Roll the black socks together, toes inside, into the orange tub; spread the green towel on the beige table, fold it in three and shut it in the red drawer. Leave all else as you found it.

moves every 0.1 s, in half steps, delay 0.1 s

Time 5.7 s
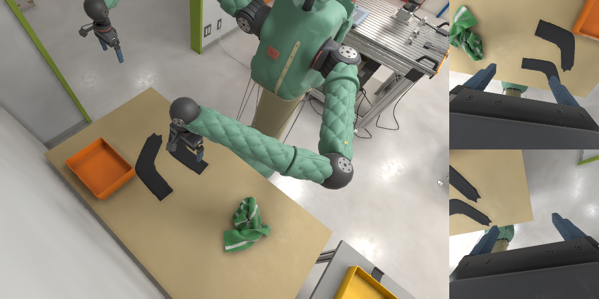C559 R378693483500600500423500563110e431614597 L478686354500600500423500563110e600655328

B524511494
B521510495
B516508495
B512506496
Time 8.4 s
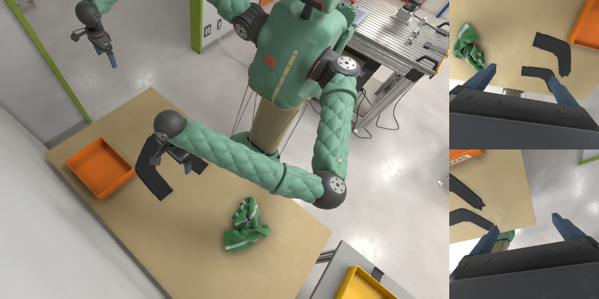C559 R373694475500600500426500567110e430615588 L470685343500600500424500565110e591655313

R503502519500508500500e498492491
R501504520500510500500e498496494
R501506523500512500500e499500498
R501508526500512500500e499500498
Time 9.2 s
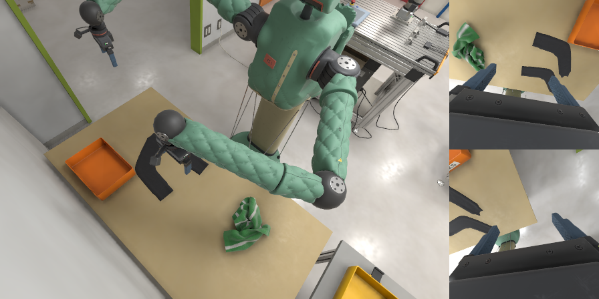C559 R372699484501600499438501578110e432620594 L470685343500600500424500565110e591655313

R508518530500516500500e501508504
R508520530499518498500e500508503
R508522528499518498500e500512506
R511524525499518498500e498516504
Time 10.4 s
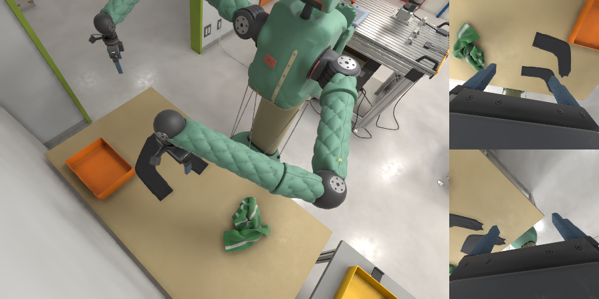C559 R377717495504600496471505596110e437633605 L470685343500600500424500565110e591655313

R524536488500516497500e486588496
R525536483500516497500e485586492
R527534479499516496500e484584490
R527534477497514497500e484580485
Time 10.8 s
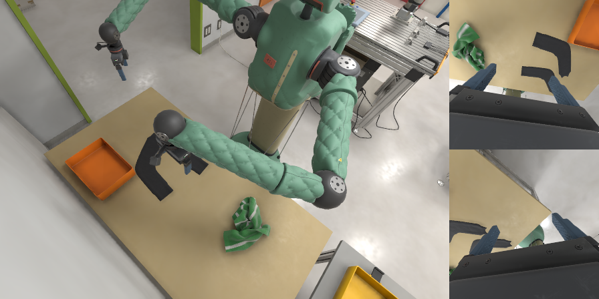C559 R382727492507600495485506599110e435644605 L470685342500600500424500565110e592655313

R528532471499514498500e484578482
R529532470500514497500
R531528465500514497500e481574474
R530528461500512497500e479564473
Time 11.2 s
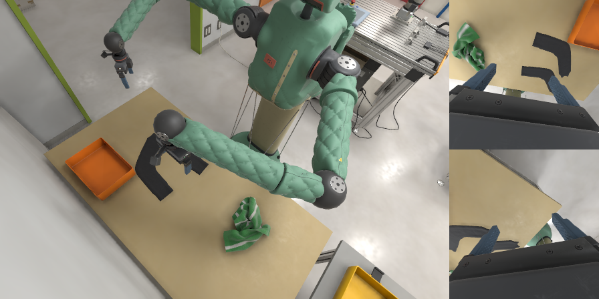C559 R387734486509599494494506600110e434654603 L470685343500600500424500565110e592655313

R530524455499512498500
R536526450499512498500
R535522452502510499500e476550460
R532518457502510499500e478544459
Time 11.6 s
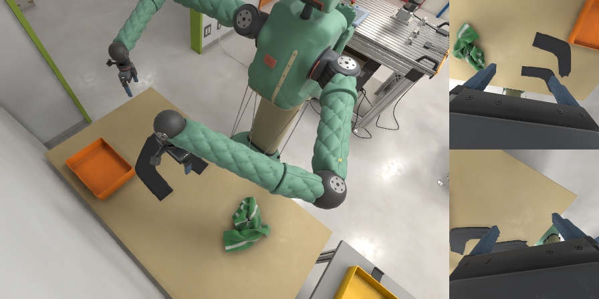C559 R394741476510599493504507600110e431663599 L470685342500600500424500565110e592655313

R530512453500510500500e478540459
R532512454500508500500e476536454
R532510454501508502500e476532454
R530508453501508502500e477532451
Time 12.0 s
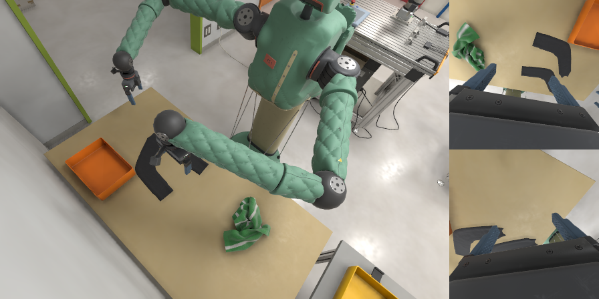C559 R399744467510599493510506599110e427669592 L470685343500600500424500565110e591655313

R529506454501506502500e477526451
R527504458501506502500e478522453
R527500461500506503500e479514454
R527500461501506504500e479516454
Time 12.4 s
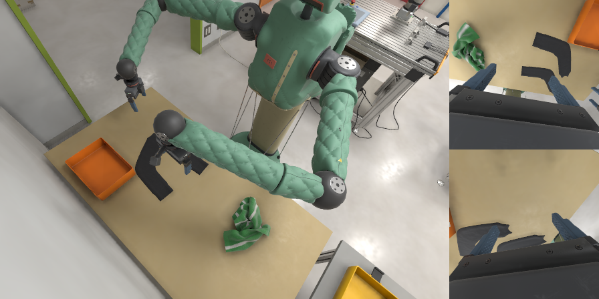C559 R405746457508599494515505599110e423673585 L470686342500600500424500565110e591655313

R524498463e481514456
R525498465501504502500e481512453
R522496468501504504500e482506458
R521496469501504504500e482506455
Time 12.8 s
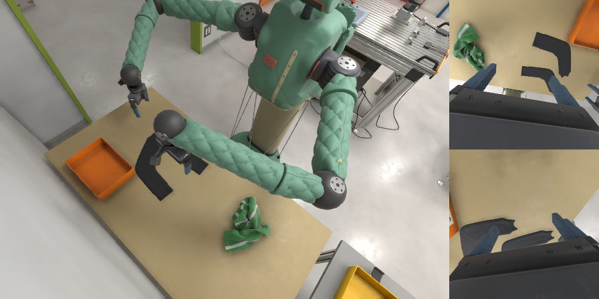C559 R409746450506600495518504598110e420674578 L470685342500600500424500565110e591655313

R521494472501504504500e484508461
R518494474501504504500e486504465
R517494477501504504500e486502462
R516494478e486498462
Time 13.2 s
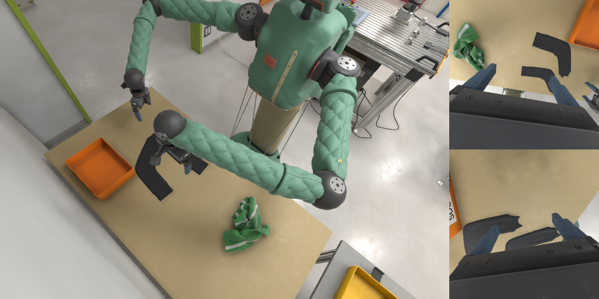C559 R413746443503600496521504598110e417673572 L470685343500600500424500565110e591655313

R513494481500502503500e488500468
R513494484500502503500e490502469
R512494487501502502500e491506471
R511492488500502503500e492504475
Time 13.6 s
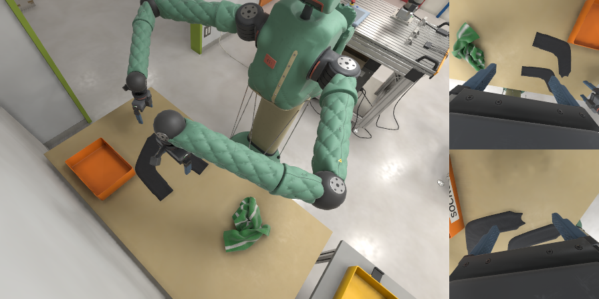C559 R415746439501600496523504597110e415672567 L470685343500600500424500565110e591655313

R508494491500502503500e492498475
R508496493
R505494496
R504496499501500502500
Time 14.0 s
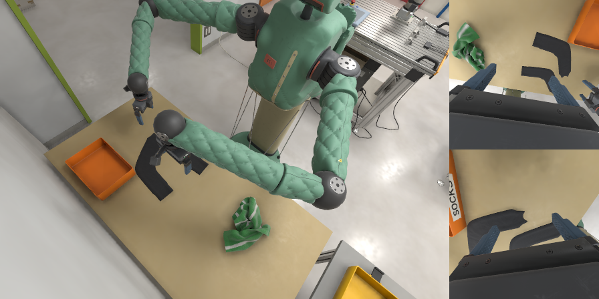C559 R416745437500600496524504597110e414671565 L470685343500600500424500565110e591655313

hold
hold
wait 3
R504496499
R506494500
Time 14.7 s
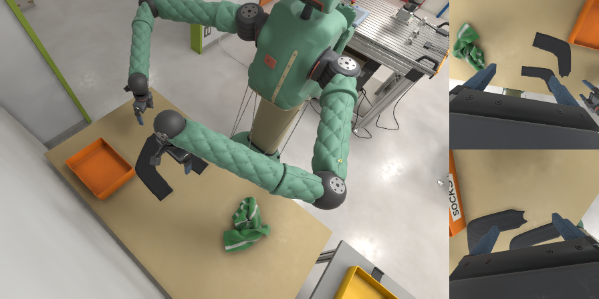C559 R417745437499600497524503597110e414671564 L470685343500600500424500565110e591655313

hold
hold
hold
R509508495500500500491 L500514500500500500495
R516524488500500500460 L496536501500500500478
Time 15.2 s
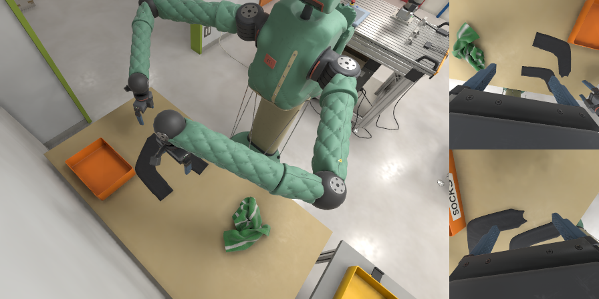C559 R417745437499600497524503597110e414671564 L470685343500600500424500565110e591655313

R527550479500500500460 L487570503501502502500
R535568470500500500464 L480594504501502502483
R538576467 L476610502501502502500
R539574469e492536448 L474614504501504502485
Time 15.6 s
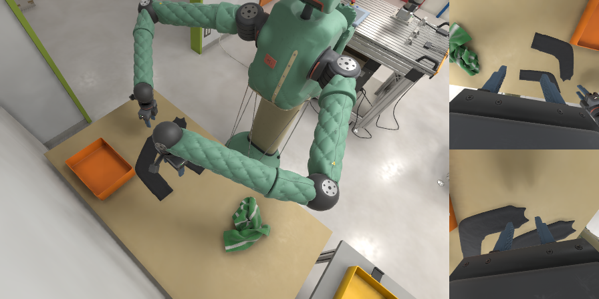C559 R422757432500600497524503597044e413676559 L467702343500600501425500566071e590662314

R531556478e495528457 L477618507
R519532486 L477612507501502504484
R513514494 L478612505501502504500
L477614504500502503500
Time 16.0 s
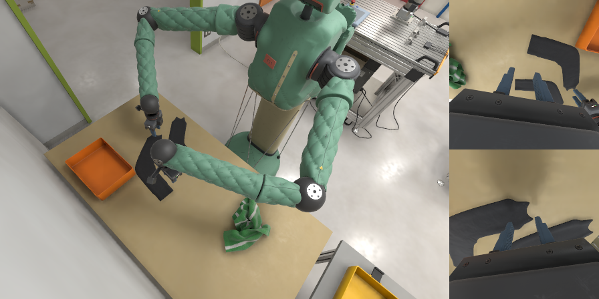C559 R427768427499600497524503597044e412682552 L461728344499600502427498568040e586675317

L476614505501502502500
L474616504501502502500
L476610502500502503500
L478604505500502503500
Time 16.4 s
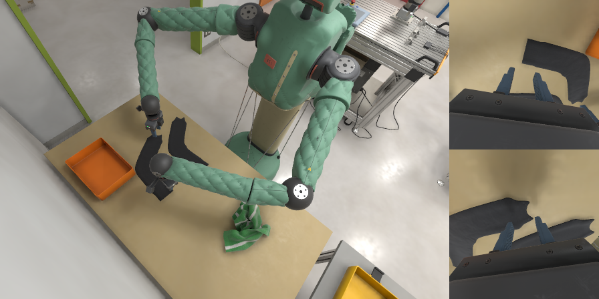C559 R428768427499600497524503597044e412682551 L455753345498600503428497569040e582687321

L484576503500502503500
L491550502
L497520500
L501504502
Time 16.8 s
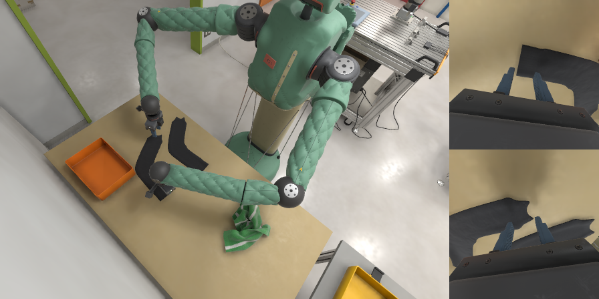C559 R428768427499600497524503597044e412682551 L451767345497600503428496570040e578695325

hold
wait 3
L503494500
L504492499
hold
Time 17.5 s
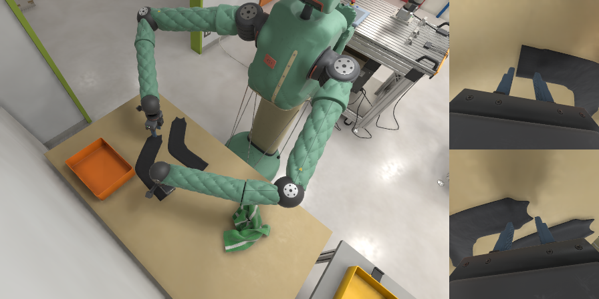C559 R428768427499600497524503597044e412682551 L451768345497600503428496570040e578695325

hold
hold
R502498499 L503498500
R502502496 L504502499
R500504494 L506506498
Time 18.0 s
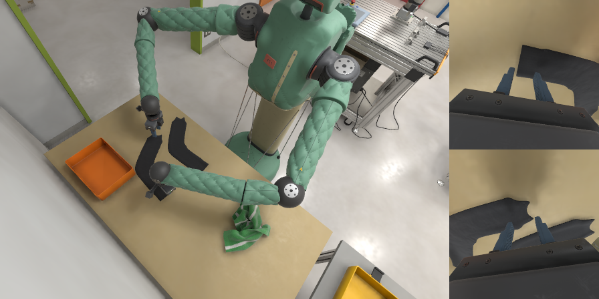C559 R428768427499600497524503597044e412682551 L451768345497600503428496570040e578695325

R502506493 L506508498
R502506493 L506506498
R502506493 L506506498
R501506492498502501500 L505506496
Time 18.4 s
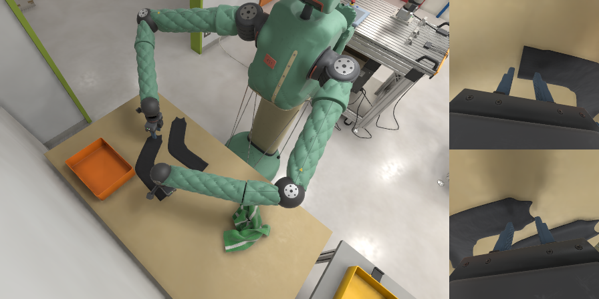C559 R427770426499600497524503597044e412683549 L452770344497600503428496570040e578696325

R501506492 L505508496
R500506494 L504508499
R500506497 L506508500
R502508499 L503508500
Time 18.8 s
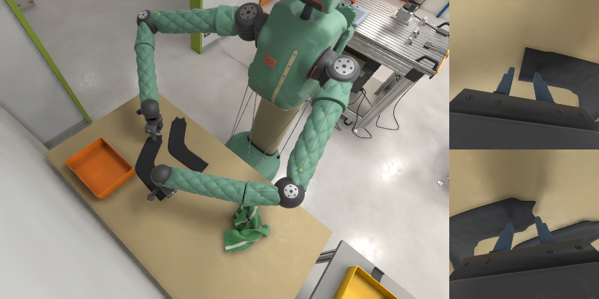C559 R427772424499600496525504597044e412685548 L452772344497600503428496570040e579697325

R503508500 L503508500
R503508500 L503508500
R503508500 L503508500
R503508500 L503510500
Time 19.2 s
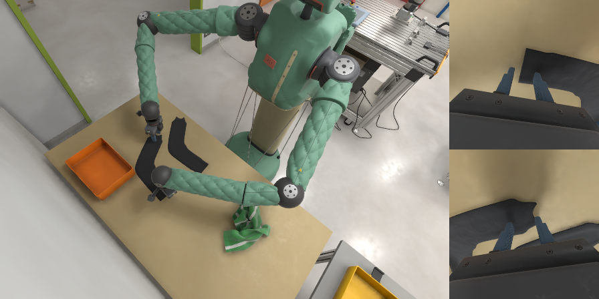C559 R427775424499600496525504597044e412686547 L453775344497600503428496570040e579698326

R503508500 L503510500
R502508499 L503508500
R502508499 L503508500
R503508500 L503508500
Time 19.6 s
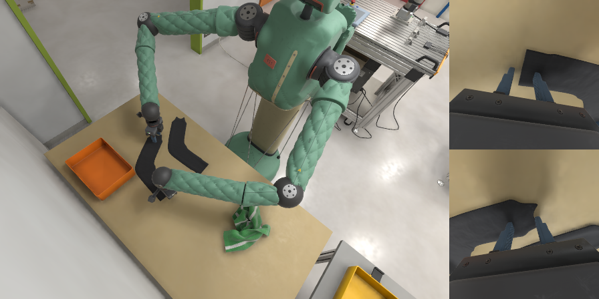C559 R427777424499600496525504597044e412687547 L453777344497600503428496570040e579699326

R503508500 L503508500
R503508500 L503508500
R503496500 L503496500
hold
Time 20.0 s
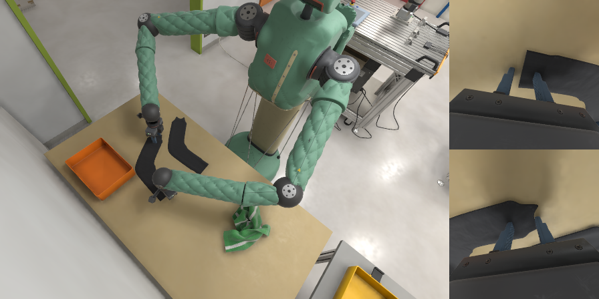C559 R427779424499600496525504597044e412688547 L453779344497600503428496570040e579700327

hold
hold
hold
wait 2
R502498499 L503498500
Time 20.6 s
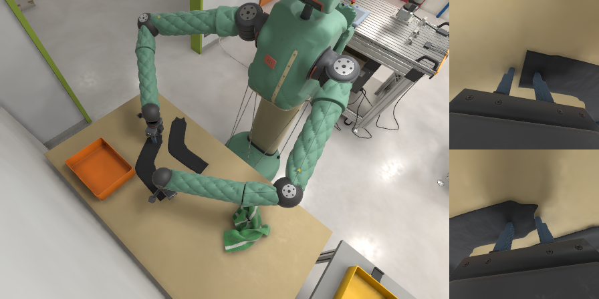C559 R427779424499600496525504597044e412688547 L453779344497600503428496570040e579700327

R503500497500498500490 L501500502500500500491
R503500495 L500500503
R502502493500498500490 L497500505500500500480
R499502490500500500490 L495500507
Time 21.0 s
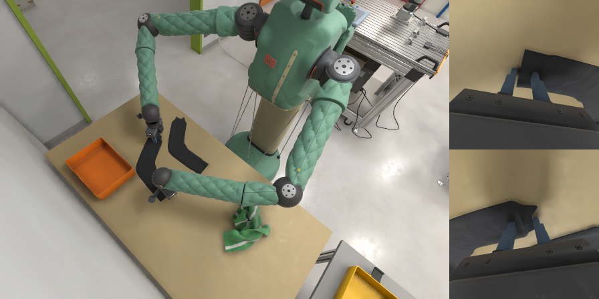C559 R427779423499600496524504597036e412688546 L452779344497600503428496570031e578700327

R498502489500500500490 L494502508500500500490
R498502486500500500490 L495502510
R500502487500500500490 L495502510500500500495
R499502490500500500490 L497502508500500500495
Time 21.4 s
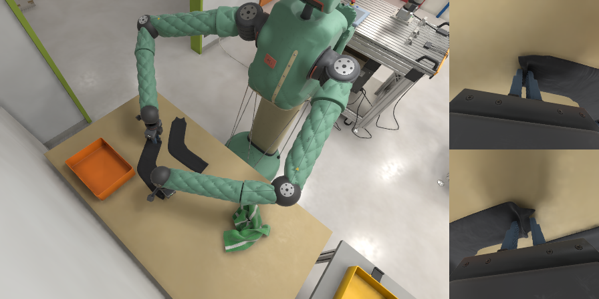C559 R426779421500600497523503597025e412689544 L451779345497600503428496570003e577700328

R501502492498500501490 L497502505
R502502493498500501490 L498502504
R503500497500500500493
R502502499500500500493
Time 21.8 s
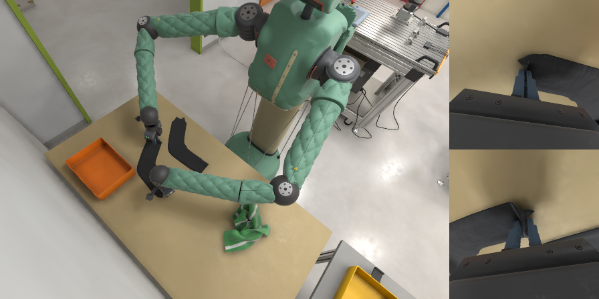C559 R426779419499600496523504597011e412689542 L450779346497600503428496570003e575700328

R503502500501500502495
hold
R503502500500500500500
hold
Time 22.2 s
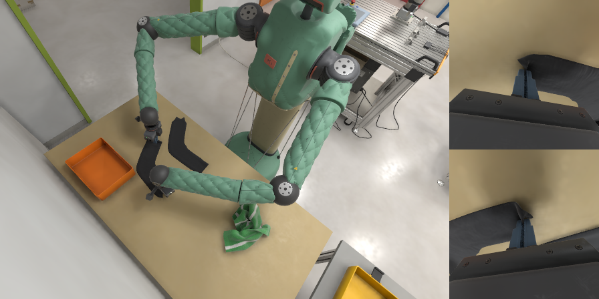C559 R426779419499600497523503597003e412689542 L449779346497600503428496570003e575700328

hold
R505492503 L507492505
R509480508 L511480509
R513460512 L516460513
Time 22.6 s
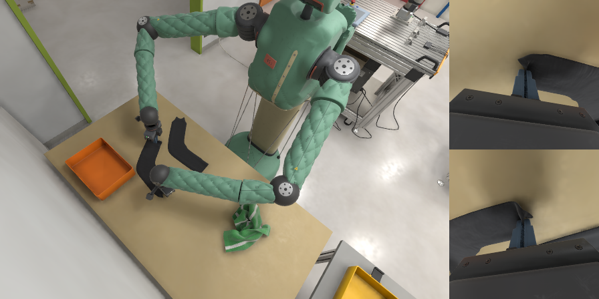C559 R426778419499600497523503597003e412689542 L450778347497600503428496570003e575700328

R520444517 L524444519
R528440526500496500500 L536440530500496500500
R536450535500492500500e498476523 L548450540500492500500
R546460545500486500500 L560460548500486500500
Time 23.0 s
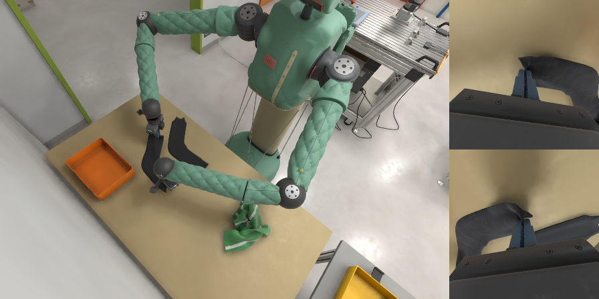C559 R429769423499600496522504597003e412685547 L454769351497600503428496569003e580696325

R553470552500482500500 L569472559502482499500
R558482555500482500500 L575482562502482499500
R555492555500486500500 L573492561502484499500
R554506554502492499500 L572506562502490499500
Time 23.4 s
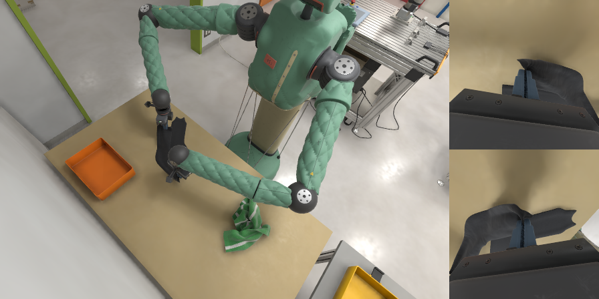C559 R440763433499600496511504599003e413681556 L468763362497600502420496560003e589695321

R553516549502496499500 L568518558500496500500
R550522549 L567522556
R548522546e506500519 L562522550
R537516537 L549518542
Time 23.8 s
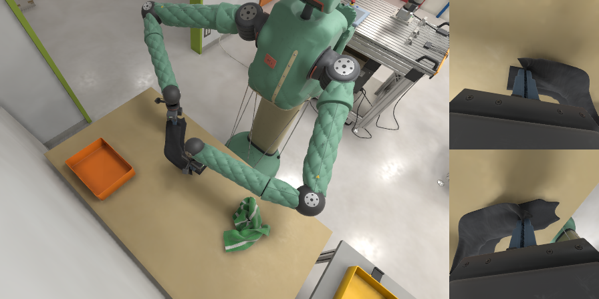C559 R452767445500600496507504600003e415681563 L484766376496600502418496556003e598699319

R525508523 L532510525
R513504512 L516504513
L507500505502500499500
hold
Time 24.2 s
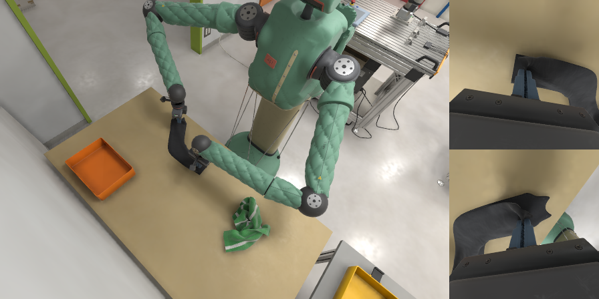C559 R456769449500600496507504600003e416681566 L489769381497600502418496556003e601701319

hold
hold
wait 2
R505504503 L505504503
R510514505 L509512508
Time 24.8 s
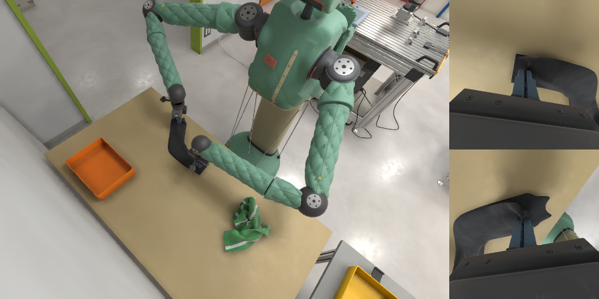C559 R456769449500600496507504600003e416681566 L489769381497600503418496556003e601701319

R513526510 L516526513
R517532514 L519532516498498501500
R516528515 L519530516
R513522512500500503510 L516522513500498500506
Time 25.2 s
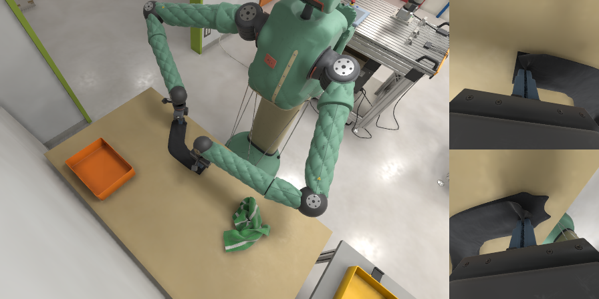C559 R458774451500600497507503600003e417683566 L492774383497600502417496556003e603704320

R508510509500500503507 L512512505
R505502509500500500525 L510504499501500502517
R502498514 L513498494
R503498519500500500536 L515498493500500500516
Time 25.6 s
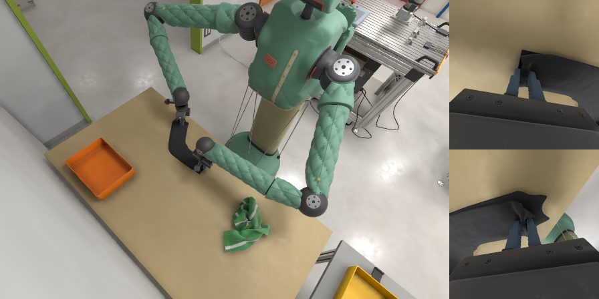C559 R460777453499600496508504600010e417684568 L494777384496600502417496555024e604706320

R503498519 L516496491
R502500517498500501506 L516492491500500500505
R496502514497500500500 L515478490
R495504510497500500495 L517462486
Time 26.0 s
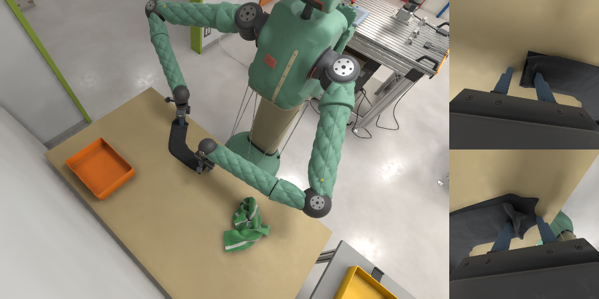C559 R459778457499600496508504600050e419683571 L497777382497600502417496555046e608705319

R497504503 L529448470500502500500
R500502497498500501481 L548442451
R501502492 L563438432499502498500
R501502489500500500490 L572440425499502498506
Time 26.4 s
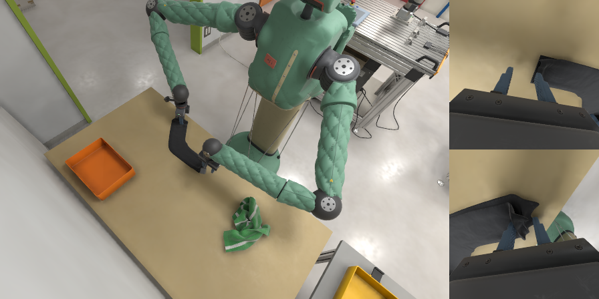C559 R458779458499600494507506600031e419682573 L503767376496600502417496556046e616699315

R501502486500500500490 L574440418500502500500
R500502484500500500490 L579446417500504500500
R500502484500500500490 L580448412
R501502486500500500494 L582450411499502498500
